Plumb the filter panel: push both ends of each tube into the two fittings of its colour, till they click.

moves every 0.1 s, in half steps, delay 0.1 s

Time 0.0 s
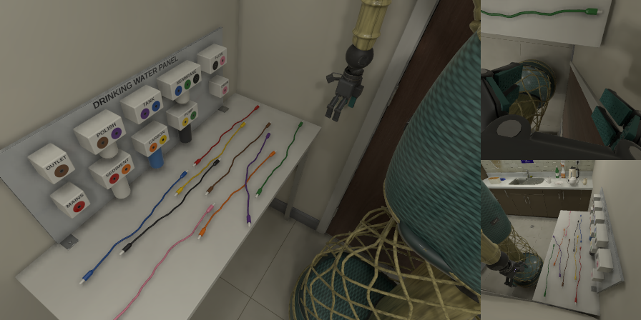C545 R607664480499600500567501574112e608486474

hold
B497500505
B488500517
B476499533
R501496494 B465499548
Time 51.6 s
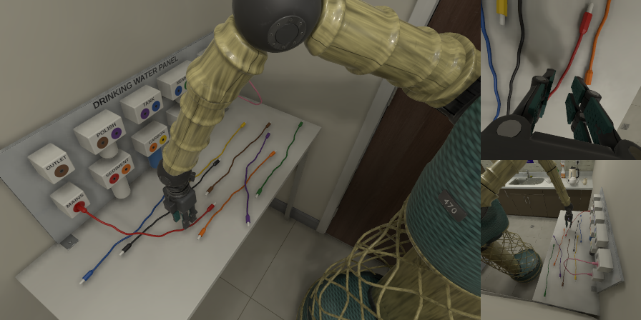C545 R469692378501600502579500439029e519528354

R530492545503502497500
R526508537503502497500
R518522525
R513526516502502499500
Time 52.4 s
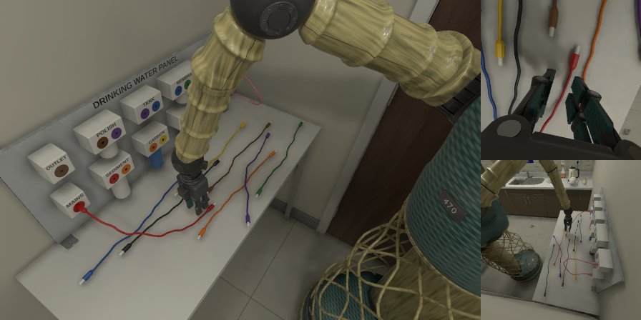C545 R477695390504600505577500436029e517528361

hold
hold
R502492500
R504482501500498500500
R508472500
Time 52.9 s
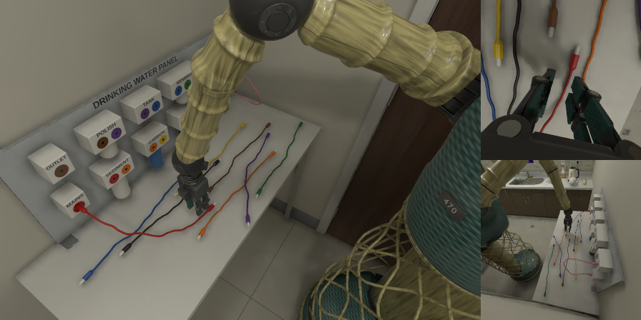C545 R478695390504600505577500436029e517528361

R511468499500498500500
R513472499500496500500
R516480500
R515496500500496500500
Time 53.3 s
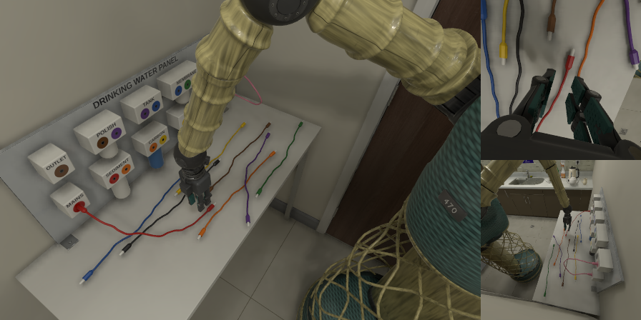C545 R480689390504600505578500438029e520522361

R514514502
R512528503500498500500
R506532501500498500500
R502526500
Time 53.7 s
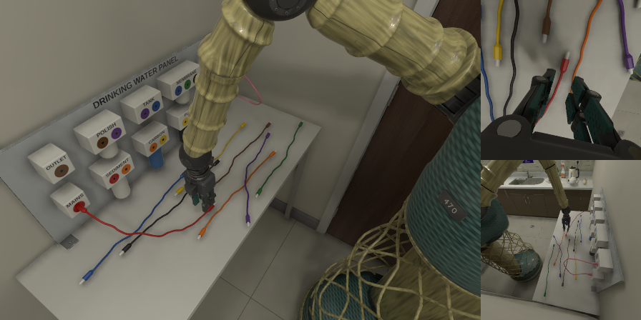C545 R483691390503600505580500440029e519522363

R502518500
hold
R500502498
hold
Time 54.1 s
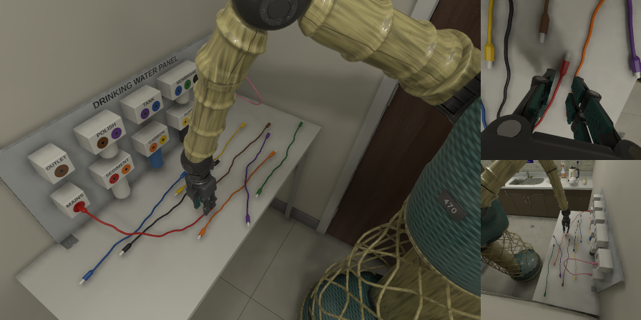C545 R483695391503600505580500440029e517526364

hold
R501524502500500500494
R503548505
R503552503
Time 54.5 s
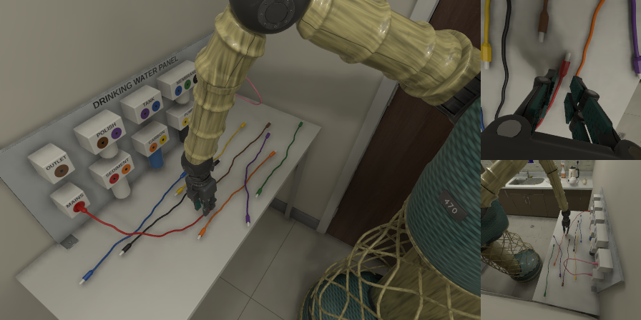C545 R483699391504600505580500440022e517527364

R500536502
R497518505
R492504508
R492504506
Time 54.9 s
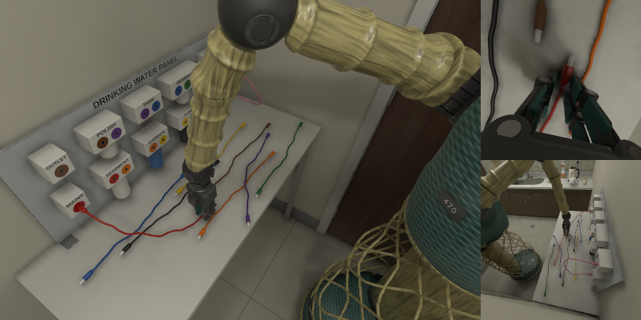C545 R483706392504600505580500440023e513534366

R498510501
hold
R500506498500500500477
hold
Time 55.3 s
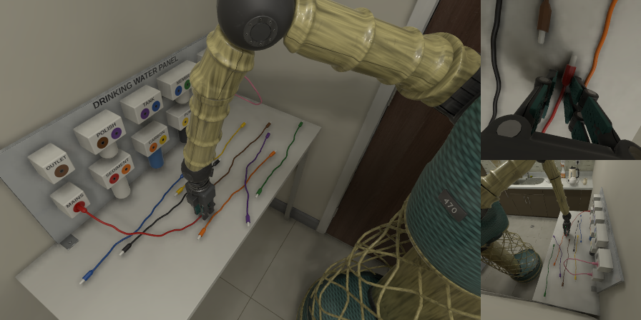C545 R482706393503600505580500440022e513535367

hold
hold
hold
hold
R498492500500496500500
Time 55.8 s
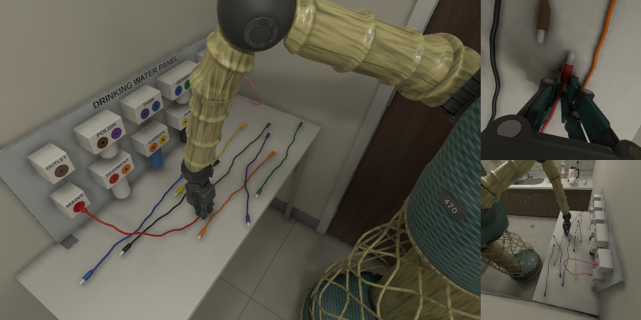C545 R482706392504600505580500440013e513536367

R496478499500492500500
R491458494500480500500
R486438488500468500500
R473424483500454500500
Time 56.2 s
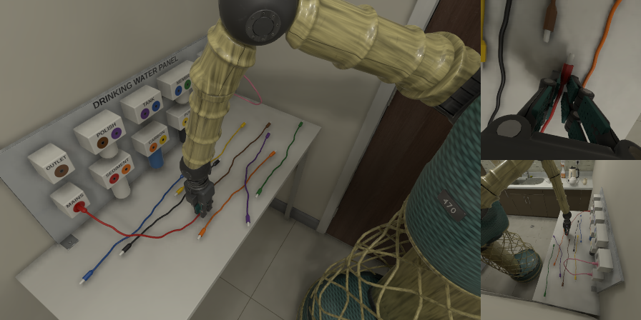C545 R481702392503600505584500446013e514532367

R460418479500440500500
R447422474500430498500
R438428470500424498500e522456512
R430438468500422498500e513468524
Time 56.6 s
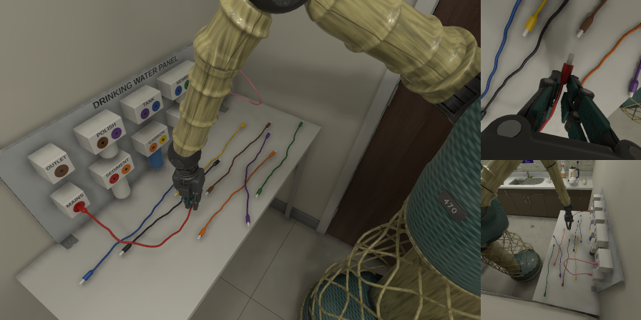C545 R473685387501600506599500487013e520519365

R423448470498420500500e505480530
R415458476498420500500e495494538
R411466484498424500500
R410478498498432500500
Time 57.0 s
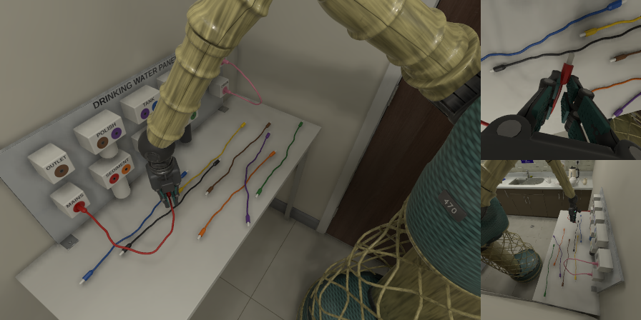C545 R456673381498600505589499545013e522515371

R413486511498442500500
R425492518500456500500
R441496520500468502500
R461498515500482502500
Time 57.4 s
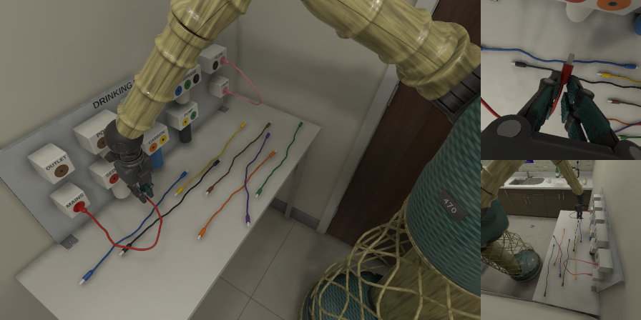C545 R438669383497600503561499579013e517520382

R477500511500492502500
R491500504
hold
hold
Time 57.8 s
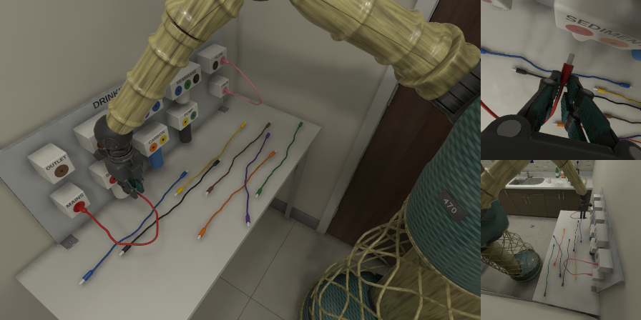C545 R432669386496600503553500585013e515523387

hold
hold
R488500507
R474500514501500502500
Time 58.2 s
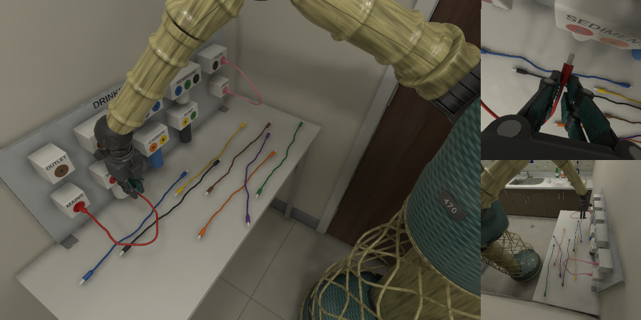C545 R432669386496600503554500584013e515523387

R473500516
R478500513501500502500
R482500512
R483498510501500502500
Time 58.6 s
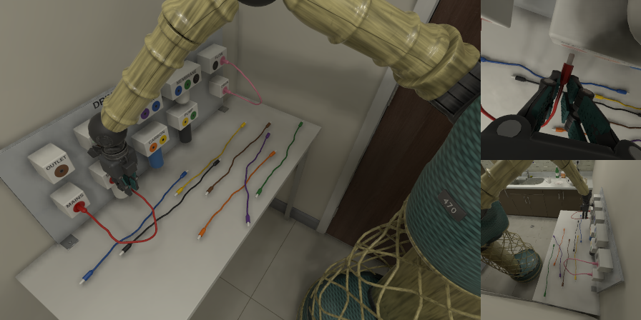C545 R426670389495600504554500584013e514526388

R483500510504500507500
R481500512507500512500
R478500513509500515500
R478498513507500514500
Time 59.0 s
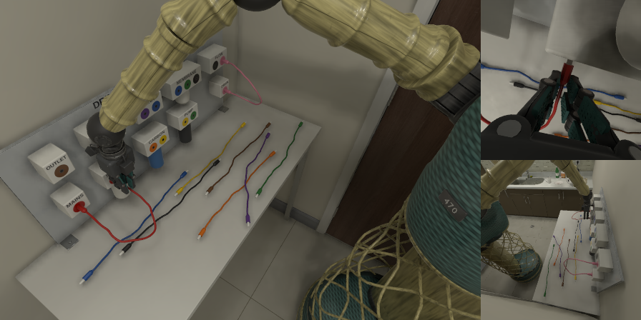C545 R424670391491599506554500584013e513528387

R476494513504500507500
R474492514500500502500
hold
R481496512502498507500
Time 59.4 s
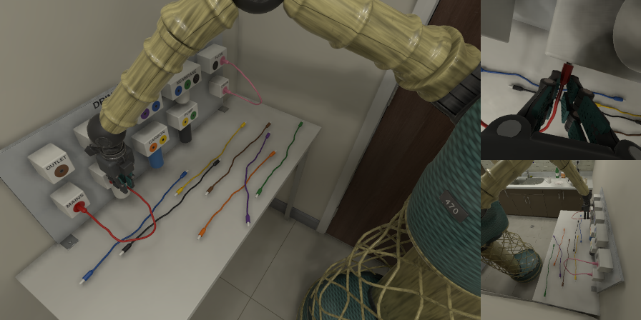C545 R422670392490599507554499584013e513528386

hold
R481498510504500507500
hold
hold
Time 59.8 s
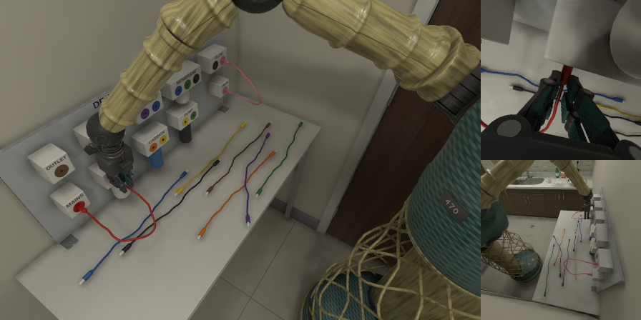C545 R422670392490599507554500584013e513528386

R490496506
R495498503502500507513
R498496501
hold
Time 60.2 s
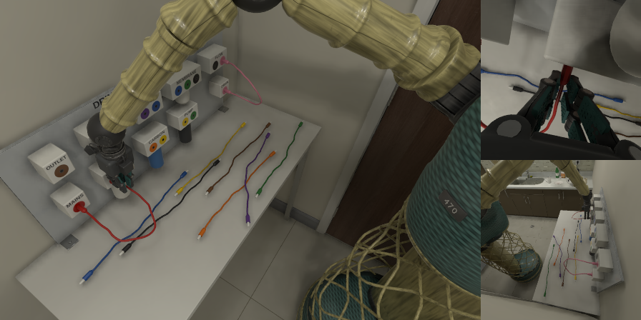C545 R422670392488599507554500584015e513527386

R501498496
R499498496502498500503
R496488501
R494478509500502500500
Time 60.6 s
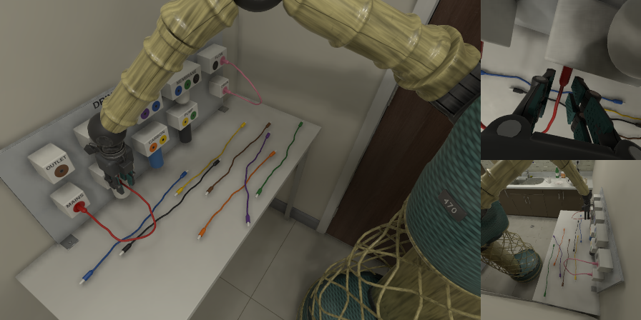C545 R422669392487599508554500584029e513527384

R505466512500506500500
R520462511500512500500
R535468517498522500500
R546484524499532498500
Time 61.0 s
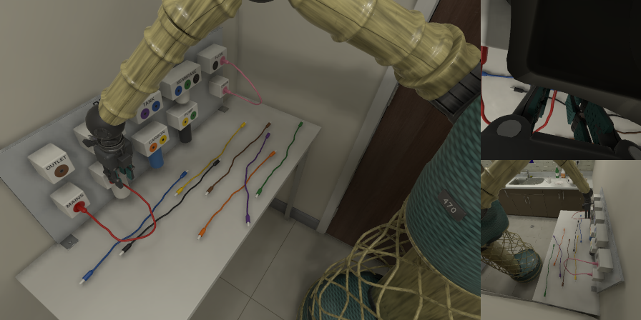C545 R423663394487599509557500582029e516522384

R554514530497544497500
R561540534497556497500
R569566538497568497500
R571580537495574497500
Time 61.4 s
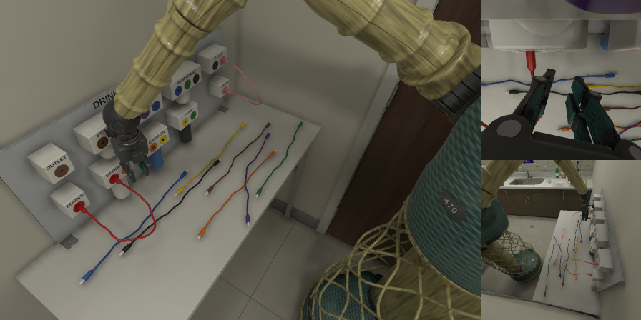C545 R434665400492599510580501559029e518519382

R568582540495576497500
R565576545494576499500e481540512
R555560553494570500500e484530529
R543544565496564501500e486524538
